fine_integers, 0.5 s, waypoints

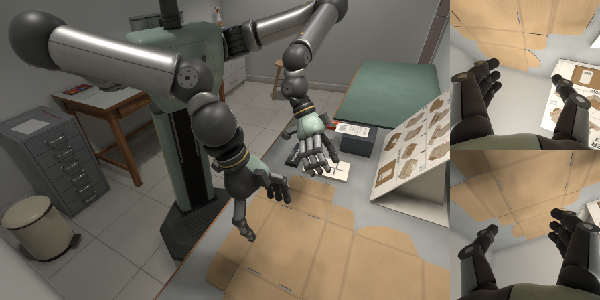R 669 -91 973, 24 28 -93, -32 93 20, 91, tips 0 -58 145, 23 51 146, 0 51 146, -23 51 146. L 609 176 939, 66 -4 -75, -25 93 -27, 91, tips 0 58 146, 23 -51 147, 0 -51 147, -23 -51 147. Base. Camera 938 -312 1388, -72 38 -58, 52 85 -9
66939,-9075,97275,-4149,28017,3622,9100,0,-5780,14517,2303,5090,14623,0,5090,14623,-2303,5090,14623,60917,17622,93915,-4258,23920,-2147,9149,0,5809,14568,2303,-5110,14686,0,-5110,14686,-2303,-5110,14686,0,0,0

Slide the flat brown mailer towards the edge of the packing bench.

76905,-11906,91167,-6478,25210,5609,8343,0,-5350,14511,2303,4768,14639,0,4768,14639,-2303,4768,14639,64379,17568,88481,-4245,23899,-2179,8477,0,5406,14563,2303,-4721,14687,0,-4721,14687,-2303,-4810,14687,-12,1,-3
